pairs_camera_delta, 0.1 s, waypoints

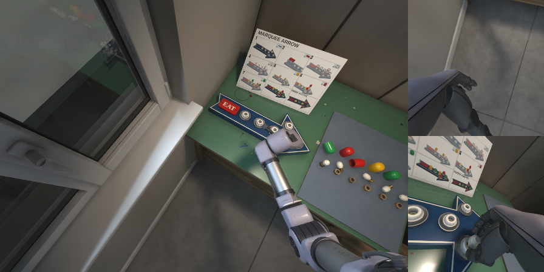R 356 31 893, 0 37 93, 88 -45 18, 33, tips 15 23 125, 23 71 125, 5 71 125, -11 40 66, -27 37 59. L -159 799 841, 30 90 30, 20 25 -95, 96, tips 15 12 123, 26 -105 124, 5 -106 125, -16 -106 122, -40 -102 103. Base. Camera 1733, 0 -36 -93

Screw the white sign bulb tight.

R: position x=+0 y=+0 z=+0 rotation rx=+0.5 ry=-9.4 rz=-24.2 grip=-1 index index_x=+0 index_y=-1 index_z=+0 middle middle_x=+0 middle_y=+0 middle_z=+0 ring ring_x=+0 ring_y=+0 ring_z=+0 little little_x=+0 little_y=+0 little_z=+0 | L: position x=+0 y=+0 z=+0 rotation rx=+0.0 ry=+0.0 rz=+0.2 thumb thumb_x=+0 thumb_y=+0 thumb_z=+0 index index_x=+0 index_y=+0 index_z=+0 middle middle_x=+0 middle_y=+0 middle_z=+0 | base forward=+0 left=+0 turn_left=+0.0
